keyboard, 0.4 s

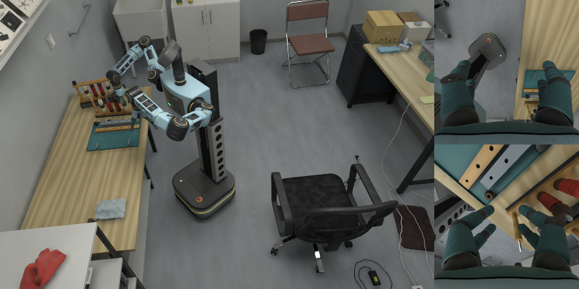R -726 1320 1653, 3 100 5, -81 -1 59, 38, tips 19 -27 131, 19 27 131, -19 28 130, -19 -28 131. L -464 1135 1203, 0 100 0, -100 0 -8, 112, tips 19 66 131, 19 -66 131, -19 -66 131, -19 66 131. Base. Camera 2262, -4 74 68, 100 5 0

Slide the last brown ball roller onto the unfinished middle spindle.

R> d34 f52 s10 i1 q14 l1
